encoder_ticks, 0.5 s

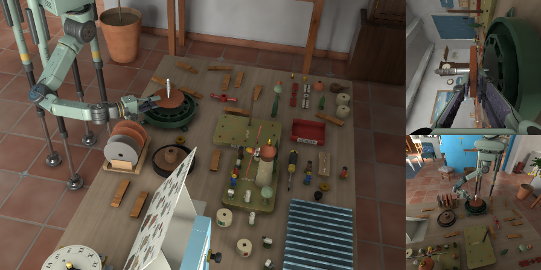R joints 81 57 -81 101 -44 58 18, 743 -6 91, 33 94 -6, -2 -5 -100, 14. Torso joints 612. Base. Camera 1916 -996 1251, -50 55 -66, 73 69 2
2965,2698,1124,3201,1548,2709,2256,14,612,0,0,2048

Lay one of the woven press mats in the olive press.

2968,2685,1113,3192,1541,2713,2239,7,613,0,0,2048
